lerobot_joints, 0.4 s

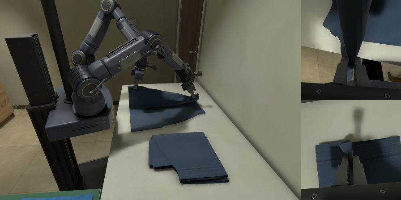R joints -15 70 -7 61 -34 30 52, 706 -59 863, 46 2 -89, -23 -96 -14, 6. L joints -32 42 2 106 -21 62 39, 337 34 953, -22 19 -96, -24 -96 -14, 10. Torso joints 558. Base. Camera 93 -914 1364, 30 83 -46, 94 -35 -1
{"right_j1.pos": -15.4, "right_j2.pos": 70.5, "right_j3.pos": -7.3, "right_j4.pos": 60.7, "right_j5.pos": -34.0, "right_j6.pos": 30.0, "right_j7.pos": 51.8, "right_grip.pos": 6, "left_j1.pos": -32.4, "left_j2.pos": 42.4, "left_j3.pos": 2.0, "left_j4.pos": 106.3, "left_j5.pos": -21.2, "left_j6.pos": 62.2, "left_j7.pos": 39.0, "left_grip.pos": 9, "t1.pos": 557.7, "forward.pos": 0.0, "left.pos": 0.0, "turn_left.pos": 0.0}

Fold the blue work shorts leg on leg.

{"right_j1.pos": -14.3, "right_j2.pos": 69.7, "right_j3.pos": -6.8, "right_j4.pos": 62.6, "right_j5.pos": -33.8, "right_j6.pos": 27.2, "right_j7.pos": 51.6, "right_grip.pos": 7, "left_j1.pos": -35.2, "left_j2.pos": 45.9, "left_j3.pos": 1.9, "left_j4.pos": 104.6, "left_j5.pos": -21.3, "left_j6.pos": 62.0, "left_j7.pos": 42.3, "left_grip.pos": 5, "t1.pos": 557.7, "forward.pos": 0.0, "left.pos": 0.1, "turn_left.pos": 0.0}
